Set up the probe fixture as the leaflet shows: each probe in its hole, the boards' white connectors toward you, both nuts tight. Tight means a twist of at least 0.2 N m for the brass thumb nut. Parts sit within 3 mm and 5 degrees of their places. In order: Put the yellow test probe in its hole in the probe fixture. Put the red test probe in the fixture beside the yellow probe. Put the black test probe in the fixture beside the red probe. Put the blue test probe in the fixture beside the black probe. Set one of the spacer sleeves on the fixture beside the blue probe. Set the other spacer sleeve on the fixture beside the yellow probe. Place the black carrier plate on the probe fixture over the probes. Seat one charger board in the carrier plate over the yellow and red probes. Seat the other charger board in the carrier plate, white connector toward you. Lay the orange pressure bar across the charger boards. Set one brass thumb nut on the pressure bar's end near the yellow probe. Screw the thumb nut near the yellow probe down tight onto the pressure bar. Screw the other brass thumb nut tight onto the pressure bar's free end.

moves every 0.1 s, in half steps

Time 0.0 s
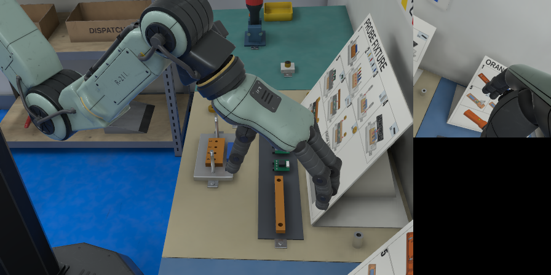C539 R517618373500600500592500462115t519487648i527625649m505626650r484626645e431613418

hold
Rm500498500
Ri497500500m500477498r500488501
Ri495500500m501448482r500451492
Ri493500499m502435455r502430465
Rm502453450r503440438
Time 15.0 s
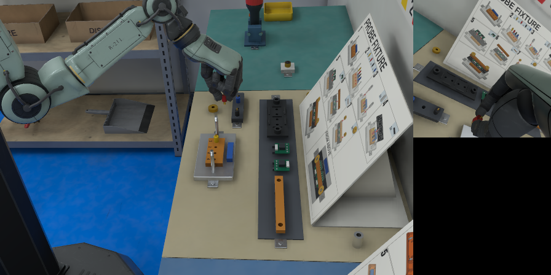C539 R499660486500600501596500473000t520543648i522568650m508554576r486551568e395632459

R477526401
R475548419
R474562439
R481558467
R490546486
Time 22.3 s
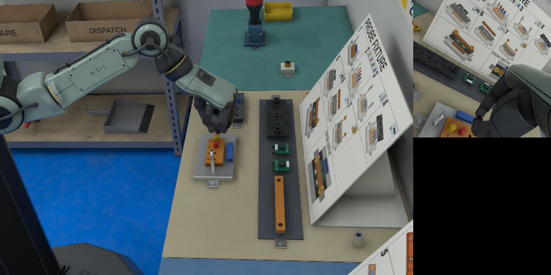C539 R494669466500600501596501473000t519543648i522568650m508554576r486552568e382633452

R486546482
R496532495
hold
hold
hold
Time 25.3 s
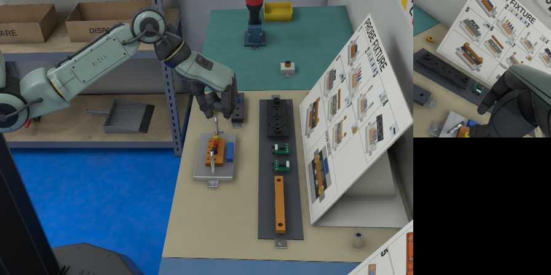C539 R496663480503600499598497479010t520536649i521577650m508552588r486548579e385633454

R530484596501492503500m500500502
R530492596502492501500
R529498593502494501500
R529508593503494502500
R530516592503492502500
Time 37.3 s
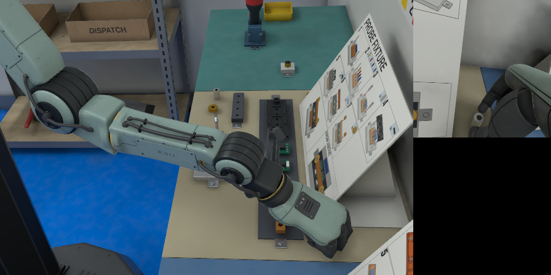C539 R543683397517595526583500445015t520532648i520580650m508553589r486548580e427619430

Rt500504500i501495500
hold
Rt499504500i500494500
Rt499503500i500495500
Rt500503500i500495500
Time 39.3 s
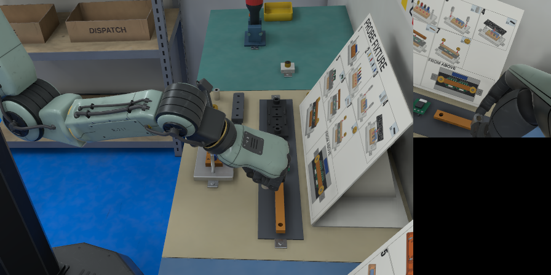C539 R516662422507595529598499481003t519539648i522570650m508554576r486550568e406629440

R436476573502470504500r500502499
R438480574503470502500
R438484574502468501500
R435488575502468501500
R439496573503466502500
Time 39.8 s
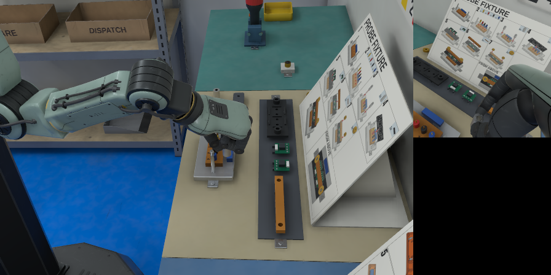C539 R498658442498595530600499509004t519539648i522570650m508554576r486552568e394632446

R446506565503466502500
R466520543502474501500
R485530521502486501500
R496520507
Rt503511497
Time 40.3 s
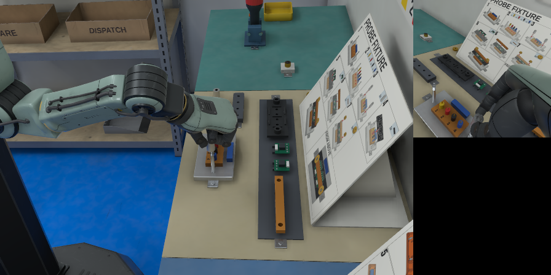C539 R491662450493595530597500525004t519539648i522570650m508554576r486552568e389632448

hold
hold
R503502499
R503502499501500503500
R502506501
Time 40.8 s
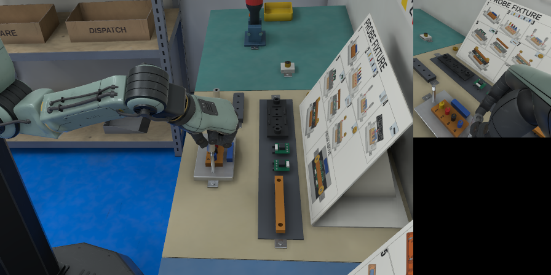C539 R491663450492595530597501525004t520539648i522570650m508554576r486552568e390632448

R502510501
R500516500
R498520499
R500532500
R500544500
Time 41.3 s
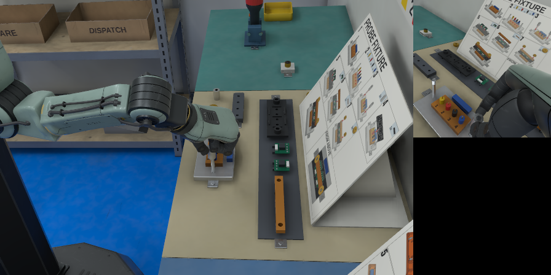C539 R491669450491595530597501525004t520539648i522570650m508554576r486552568e389632449

R500550500
R498548499
R498538499
R500526500
R500512500
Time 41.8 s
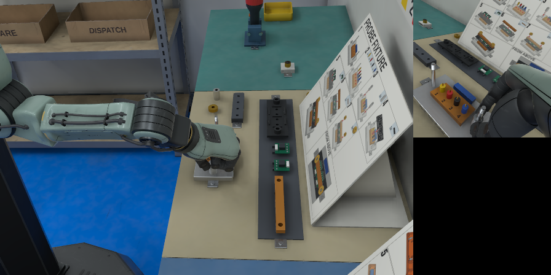C539 R491679450491595531597501525004t520539648i522570650m508554576r486552568e388633449

hold
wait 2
Rt501506498i500494498
Rt500501500i500500501
R500500500t500499500i500501500
hold
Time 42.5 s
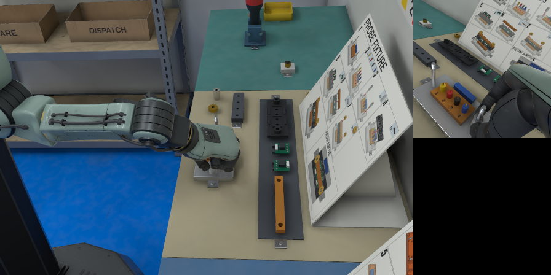C539 R491679450492595530597501525005t520538649i522571651m508554576r486552568e387633449

Rt500499500i500500499
Rt500499500i500501500
Rt500495500i499505500m500500501r500500501
R500496500t500492500i499510499m500501504r500498505
R500478500t500494500i499507499m500498508r500499506
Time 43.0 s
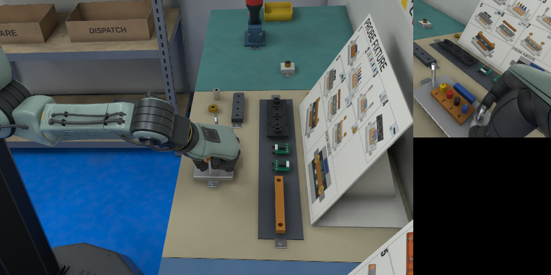C539 R491679450491595530597501525015t519532649i521578650m508555579r487551571e387633449

R499460506t500498500m500496507r500499506
R490452536t500502500m499499507r500499506
R480452570m499500506r500498505
R484454591503500499500m500501504r500498504
R489458597m500500503
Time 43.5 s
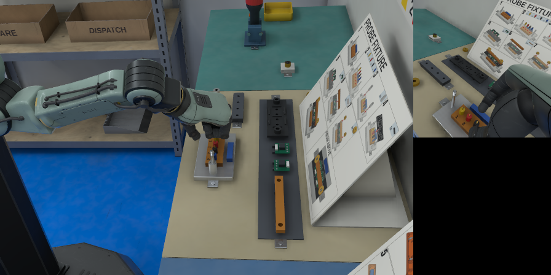C539 R488666465492595531597500525014t519533649i521580650m508552588r487549579e383633451

R497464599
R505470602r500500501
R514478603504498500500
R520486604
R525498605
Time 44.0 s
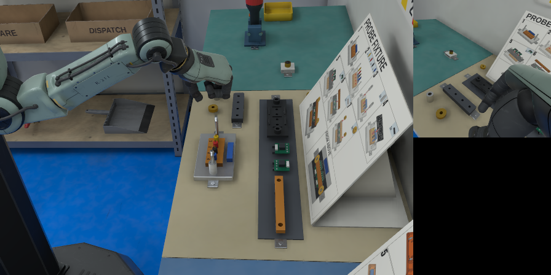C539 R491660494491595531597500525014t519533649i521580650m508552589r487548580e386633452

R526508603
R522522601503500499500
R520534597
R511546592503502499500
R503552582
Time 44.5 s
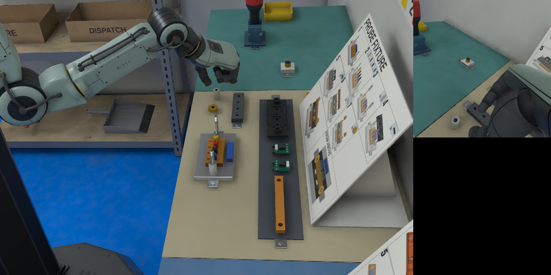C539 R495668521491594532597501525014t519533649i521580650m508552589r487548580e394632457

R500548557
R498540529
R498524511
hold
hold
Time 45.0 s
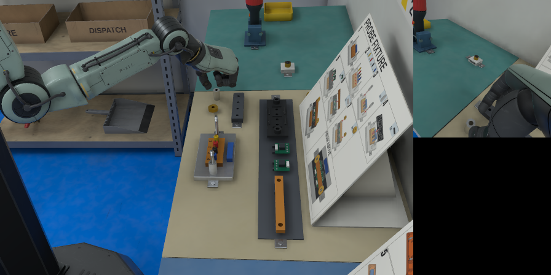C539 R495675527491594533597500525014t519533649i521580650m508552589r487548580e395632459

R498518503
R496536510
R497538512
R498530511
R500516504
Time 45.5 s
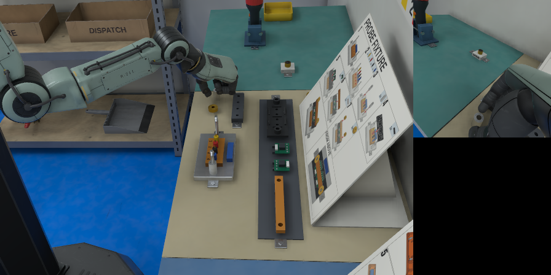C539 R494683529491594533597500525014t519533649i521580650m508552589r487548580e395632459

R500504500
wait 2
Rt500503500i500498500
Rt500505500i500496500
hold
Rt500504500i500496500
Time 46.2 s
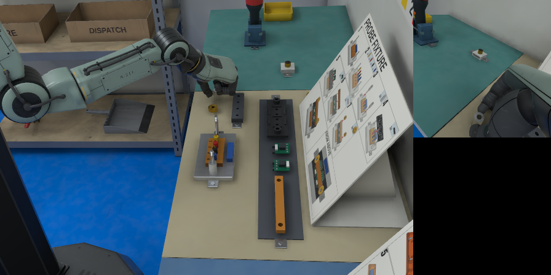C539 R494683529491594533597500525009t520537649i521577650m508552589r487548580e394632459

Rt500504500i500496500
Rt500504500i500496500
Rt500504500i501496500
Rt500502499i500498499
Rt500506498i501494498m500500498r500500498
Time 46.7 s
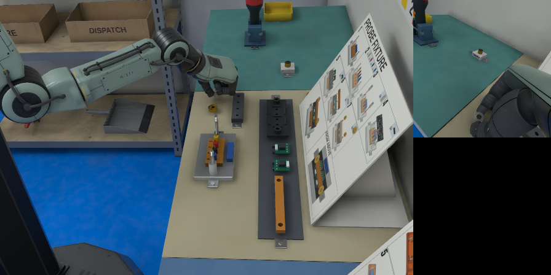C539 R494683529492594533597500525004t520540649i521574650m508552590r487548580e394632459

Rt501510497i501490497m500500496r500500496
R499490497t501511497
R501472491i502490497m500500496r500500496
R501454475t502511497m500500496r500500497
R500444451m500500496r500500497
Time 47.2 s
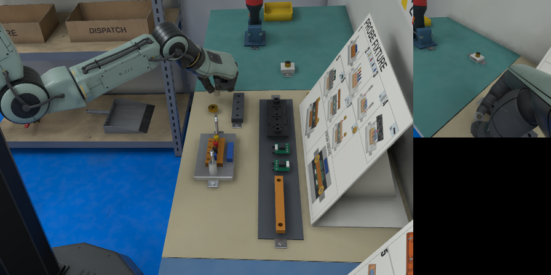C539 R495677526492594533597500524002t519541648i522572650m508552584r487549574e394632459

R500442432i501490497m500500496r500501497
R502444421
R500450416m500500496r500501497
R499458410
R500464408m500500497r500501497
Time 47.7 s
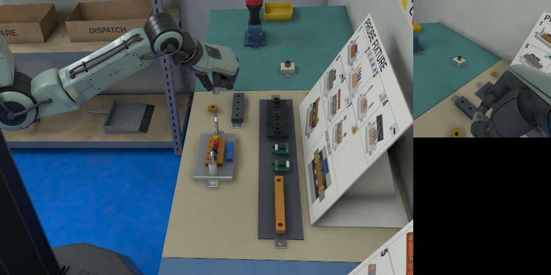C539 R494663505492594533597500524002t519541648i521572650m508553578r486550570e390632454

R500468406m500501498
R497478409
R496494415m500501499r500501499
R497510437
R498524468
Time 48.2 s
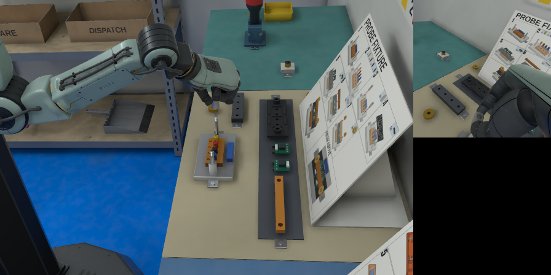C539 R494659482492594534597500525003t519541648i521572650m508554576r486551568e388633452

R499526490
hold
R502502501
hold
R500500500
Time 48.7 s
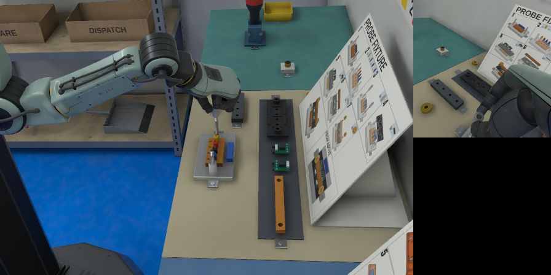C539 R494662481491594533597500525003t519541648i521572650m508554576r486551568e388633452

R500502500
hold
R500504500
R500508500
R500514500
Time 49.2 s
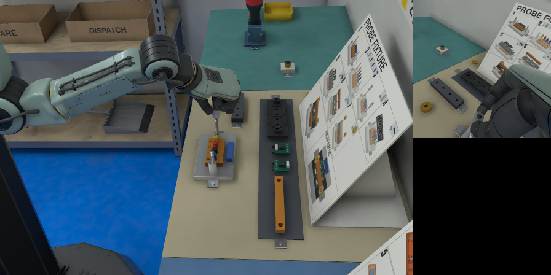C539 R494664481491594533597500525003t519541648i521572650m508554576r486551568e388633452

R500518500
R500526500
R500538500
R500548500
R498552499
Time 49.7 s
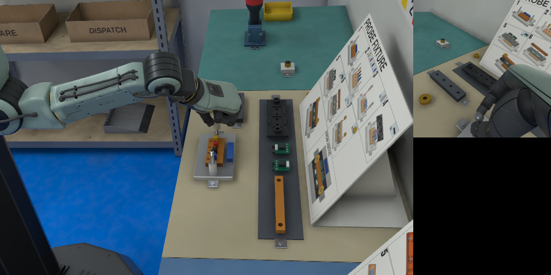C539 R494674481491594533597500525003t519541648i521572650m508554576r486551568e386633452

R498544499
R500532500500500500500
R500518500
hold
Rt503511497
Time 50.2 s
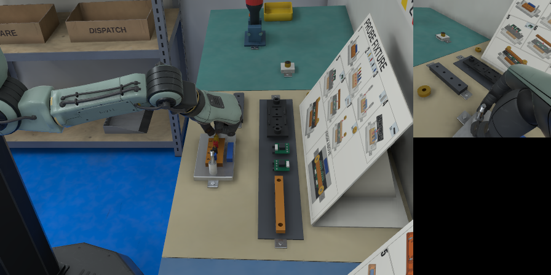C539 R494680481491594533597500525003t520541648i521572650m508554576r486551568e385633452

R500502500
hold
Rt501506499i501495499
R500500500t499500500i500501500
Rt500499500
hold
Rt500499500i500501500
Rt500499500
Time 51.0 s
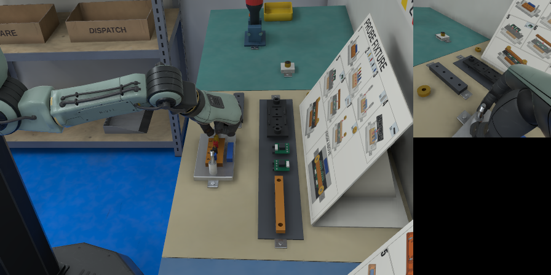C539 R494680481491594533597500525006t520539649i521575650m508554576r486551568e385633452

Rt500495500i499505500m500500501r500500501
Rt500490500i499508500m500501504r500498505
R501490498t500488500i498511500m500500506r500499506
R505472491t500488500i499512500m500499509r500499506
R515452488497502501500t500488500i499512500r500499506
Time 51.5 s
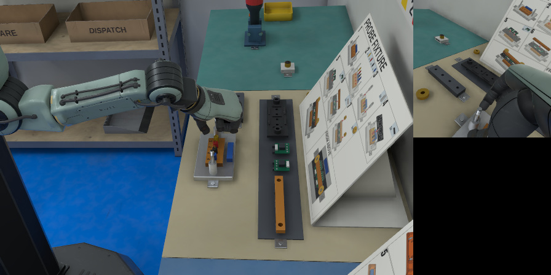C539 R495676480491594533597500525026t520525649i520588650m508553584r486550574e386633452

R531436488496504500500t500488500i500512500m500501504r500499505
R551434501489508498500i500507500m500500504r500499504
R570446520485514498500
R579468540483518497500
R581486552480520497500r500500501
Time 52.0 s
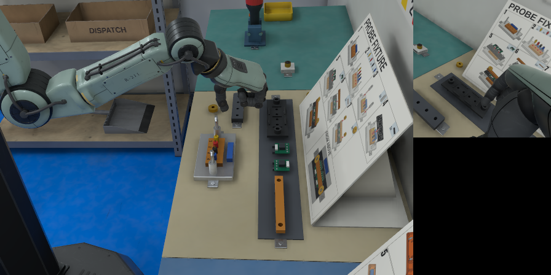C539 R512663484496597522599501513041t519515649i519597650m508553589r487549579e400631454

R577504557479520496500
R576520559479520496500
R570536555478522498500
R562548548478522498500
R546552533483516497500
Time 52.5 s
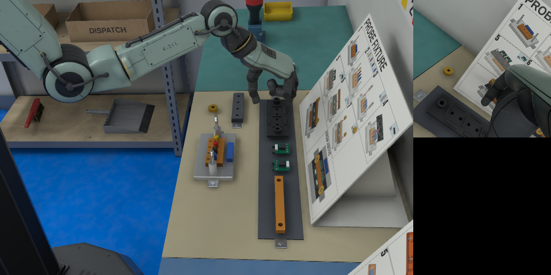C539 R531671498499600503600501493041t520515649i519597650m508553589r487549580e419624465

R521546515492508497500
R503532502
R499514497498500499500
hold
hold
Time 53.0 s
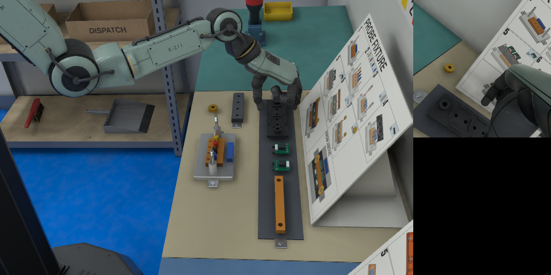C539 R533676499500600500600500491041t520515649i519597650m508553589r487549580e422623467

hold
hold
R498520499
R498538499
R498540499
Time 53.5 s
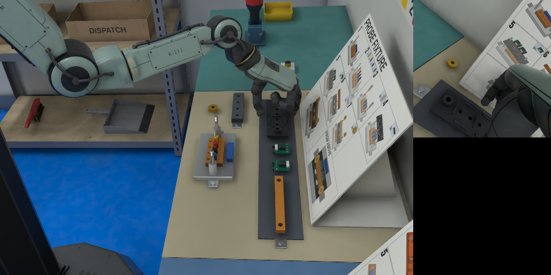C539 R532682499500600500600500491041t520515649i519597650m508553589r487549580e421623467

R500532500
R498518499
hold
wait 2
Rt500502500i500498500
Rt500505500i500495500
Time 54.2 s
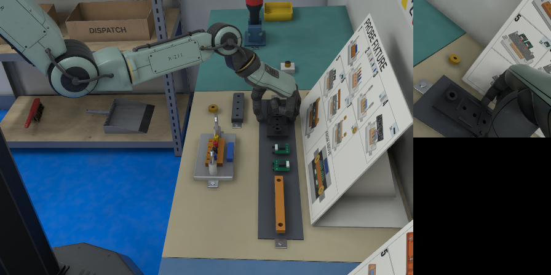C539 R532685499500600500600500491041t520515649i519597650m508553589r487549580e421623467

hold
Rt500504500i500495500
Rt500504500i500495500
Rt500504500i500495500
Rt500504500i500495500
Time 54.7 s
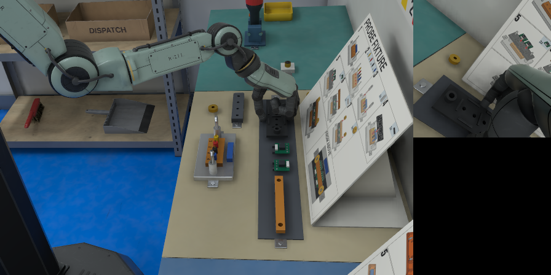C539 R532685499500600500600500491031t519521649i519589650m508553589r487549580e421623467

Rt500504499i500495499
Rt501514497i502486497m500500497r500500497
Rt502523495i503477495m500500496r500500496
R500496500t502525494i504476494
R497480498t502526494i504475494m500500496r500500497
R491460492m500500496r500500497
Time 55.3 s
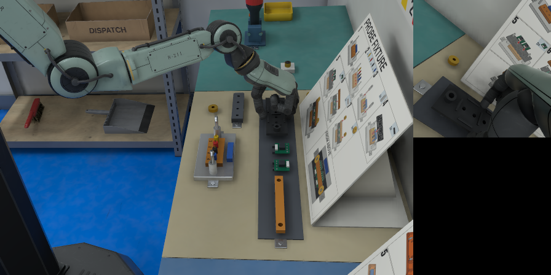C539 R532682498500600500600500491028t520523648i520588650m508553584r487549575e421623467

R471444478t502525495i503474494m500500496r500500497
R450438462m500500496r500501497
R436444451m500500496r500501497
R428454446
R423462443t502526494m500500497r500501497
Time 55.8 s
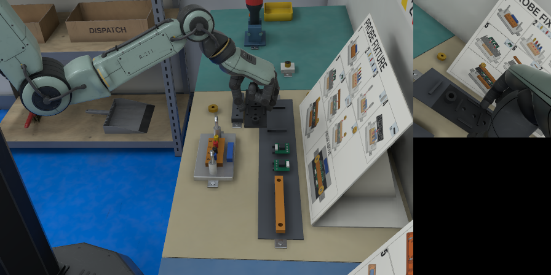C539 R516667486501600500600499491028t520523648i520587650m508553578r487550571e407629461

R422468440
R423474438
R422480435m500501499r500501498
R426494438
R435508446
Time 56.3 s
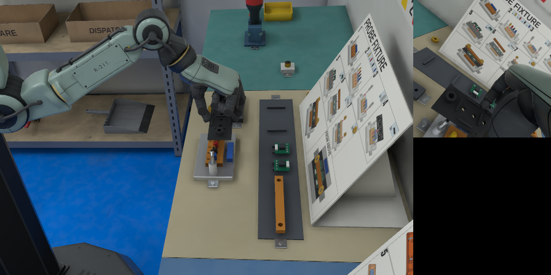C539 R495662470501600500600499491029t520523648i520587650m508554576r486551567e387633453

R459522463
R483530485
R498522496
hold
hold
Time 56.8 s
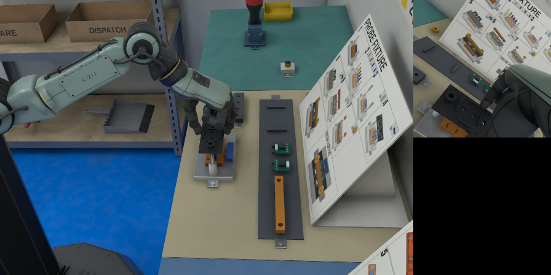C539 R492667466500600500600500491029t520523648i520587650m508554576r486551567e380633452

hold
R500500500
R503502499501502498500
R504506500
R503510499500500500500
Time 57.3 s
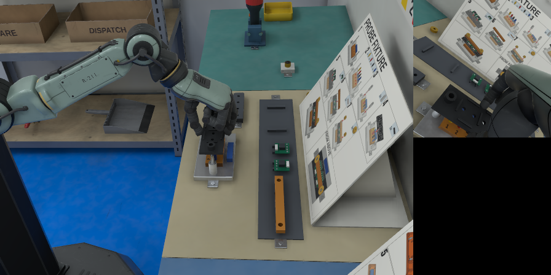C539 R493668466500600500599500490029t520523648i520587650m508554576r486551567e380633452

R500512500
R498516499
R498526499
R500534500
R499534502
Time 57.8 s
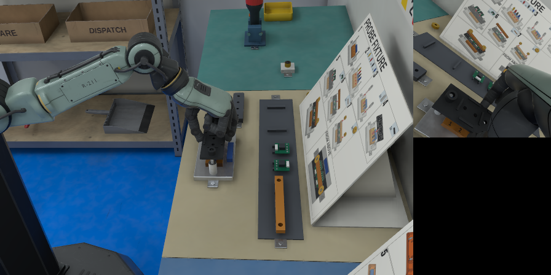C539 R492674466500600500600500490022t520526648i520581649m508554576r486551567e379633452

R499536502
Rt502524494i502482495
R500502500
Rt502520495i502485496
R500498500
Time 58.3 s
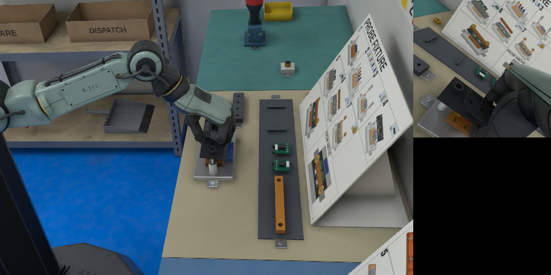C539 R492677466500600500600500490011t520535646i521577648m508554576r486551567e378633452

Rt501513498i502487497
Rt501504499i501495499
Rt500500499i500499500
Rt500500499i500500499
hold
Rt501500500i500500499
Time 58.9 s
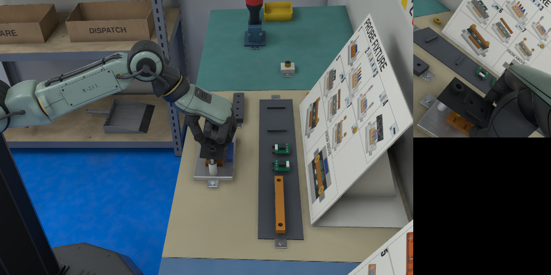C539 R492677466500600500600500490015t520532646i521578648m508554576r486551567e378633452

Rt500498500i500502500
Rt500491501i499510501m500499504r500499504
Rt499484502i499517502m500499507r500499506
Rt499482502i499515502m500500507r500499506
Ri500508501m500500507r500499507
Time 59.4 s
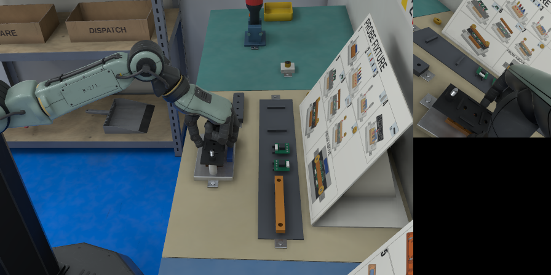C539 R492677466500600500600500490037t519517648i520594650m508553582r487550573e378633452

Rt500496501m500500506r500499506
Rt500502500m500499505r500499505
Rt501504500
Rt500503500m500500502r500499501
hold
hold
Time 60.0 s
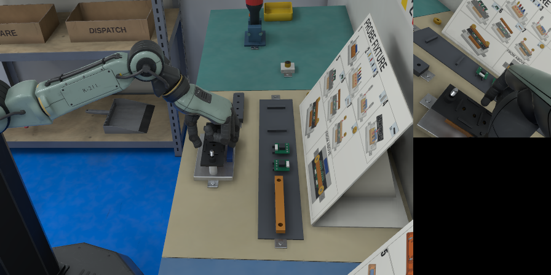C539 R492677466500600500600500490039t520516649i520596650m508553589r487548579e378633452

R500486500
R500474500
R500470500
R500474500
R500484500
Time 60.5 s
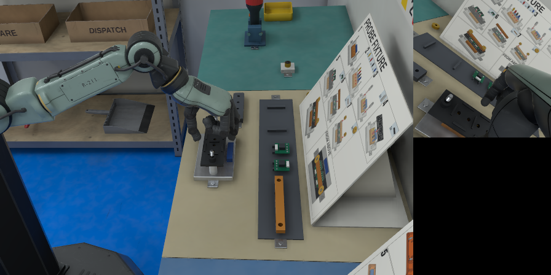C539 R492671466501600500600499490039t519516649i520596650m508553590r487548579e379633452

hold
hold
hold
R510488499506522499500t500503500i500497500
R522476499511544497500t500507500i500493500
